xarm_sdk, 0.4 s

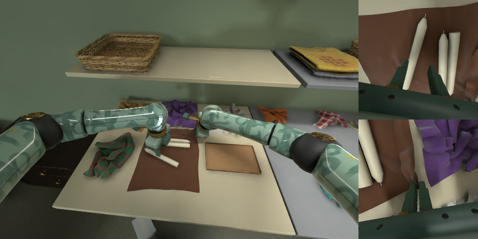R 603 -33 853, 42 21 -88, 90 1 43, 6. L 461 120 875, 1 0 -100, 94 -33 1, 40. Base. Head 6 46. Camera 136 8 1406, 69 7 -72, 10 -100 0
right.set_servo_cartesian([603.2, -33.2, 852.5, 154.0, -10.8, 96.1])
right.set_gripper_position(48)
left.set_servo_cartesian([460.9, 120.0, 874.7, 179.5, 0.1, 70.8])
left.set_gripper_position(310)
base.move(0.0, 0.0, 0.0)
head.move(5.6, 45.8)

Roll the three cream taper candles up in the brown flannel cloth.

right.set_servo_cartesian([603.3, -33.3, 852.4, 154.0, -10.8, 96.1])
right.set_gripper_position(51)
left.set_servo_cartesian([453.2, 123.7, 875.0, 179.5, 0.1, 67.3])
left.set_gripper_position(286)
